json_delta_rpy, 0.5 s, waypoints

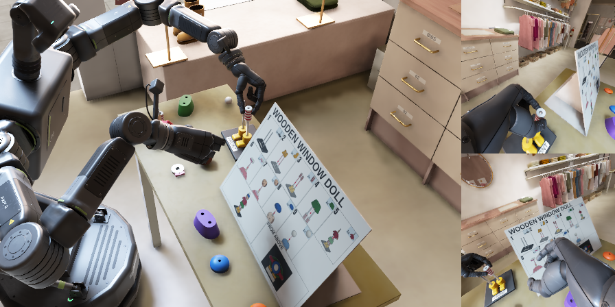R 571 -130 238, 29 71 -65, 93 -37 0, 24, tips 15 20 124, 15 74 125, 6 43 74, -10 40 66, -21 39 60. L 663 98 149, -9 -68 -73, -99 13 0, 7, tips 15 -31 125, 15 -61 125, 7 -45 63, -10 -42 57, -22 -41 52. Base. Camera 647 -947 982, -2 72 -70, 100 4 1

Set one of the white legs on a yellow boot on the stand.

{"right": {"position": {"x": 0.1, "y": 0.1, "z": 0.2}, "thumb": {"thumb_x": 0.1, "thumb_y": -0.1, "thumb_z": 0.0}, "index": {"index_x": 0.0, "index_y": -0.1, "index_z": 0.0}, "middle": {"middle_x": 0.0, "middle_y": 0.1, "middle_z": 0.2}, "little": {"little_x": 0.2, "little_y": 0.0, "little_z": 0.2}}, "left": {"position": {"x": -0.5, "y": -0.3, "z": -57.7}, "rotation": {"roll": -0.1, "pitch": 0.0, "yaw": 0.1}, "grip": 0.00, "thumb": {"thumb_x": 0.1, "thumb_y": -8.0, "thumb_z": -2.4}, "index": {"index_x": 1.0, "index_y": 8.5, "index_z": -2.6}, "middle": {"middle_x": 0.0, "middle_y": 0.0, "middle_z": -0.1}, "ring": {"ring_x": -0.2, "ring_y": -0.2, "ring_z": -0.3}, "little": {"little_x": 0.4, "little_y": 0.0, "little_z": -0.1}}, "base": {"forward": 0.0, "left": -0.2, "turn_left": 0.0}}
